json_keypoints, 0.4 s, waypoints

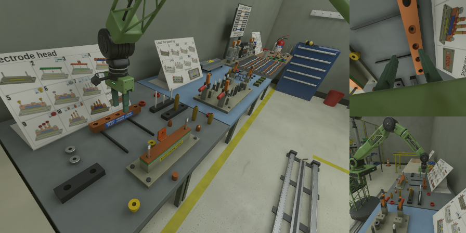R 973 16 81, -1 0 -100, 99 12 -1, 50. Base. Camera 444 304 446, 54 -64 -55, -71 -70 12
{"arm": {"points": [973.6, 15.8, 200.6, 938.0, 12.1, 80.9, 1007.4, 20.6, 80.4]}, "base": [0.0, 0.0, 0.000]}

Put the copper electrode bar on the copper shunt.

{"arm": {"points": [997.4, 20.0, 180.1, 962.8, 16.3, 60.1, 1032.2, 24.7, 60.2]}, "base": [0.1, -0.1, 0.000]}
